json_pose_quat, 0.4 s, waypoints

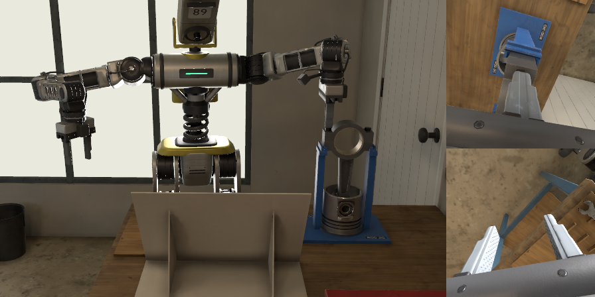R 340 -380 212, 0 1 -100, -72 69 0, 60. L 483 363 341, 1 0 -100, -100 9 -1, 0. Base. Camera 1936 -87 737, -95 9 -30, 10 100 0
{"right": {"position": [0.340, -0.380, 0.212], "rotation": [0.001, -0.393, 0.920, 0.003], "gripper": 0.060}, "left": {"position": [0.483, 0.363, 0.341], "rotation": [0.003, -0.673, 0.740, -0.002], "gripper": 0.000}, "base": [0.000, 0.000, 0.000]}

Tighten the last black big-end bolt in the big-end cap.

{"right": {"position": [0.341, -0.380, 0.212]}, "left": {"position": [0.483, 0.361, 0.336], "rotation": [0.001, -0.276, 0.961, -0.002]}}
